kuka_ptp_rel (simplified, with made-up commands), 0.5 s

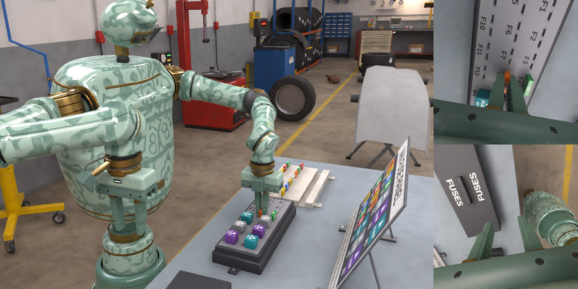R joints 111 84 -97 124 -124 117 -93, 354 -384 222, -1 0 -100, -100 -7 1, 40. L joints 84 17 -94 87 109 -99 12, 474 43 72, 0 0 -100, 100 1 0, 7. Torso joints 359. Base. Camera 819 -911 618, -43 84 -32, 90 44 -3

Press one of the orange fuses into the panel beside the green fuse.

R: PTP_REL {A1 0.12, A2 0.16, A3 0.08, A4 0.28, A5 -0.03, A6 0.16, A7 0.04}
L: PTP_REL {A1 0.38, A2 0.37, A3 -0.05, A4 0.88, A5 0.29, A6 -0.18, A7 0.56}
L: GRIP(0.3)
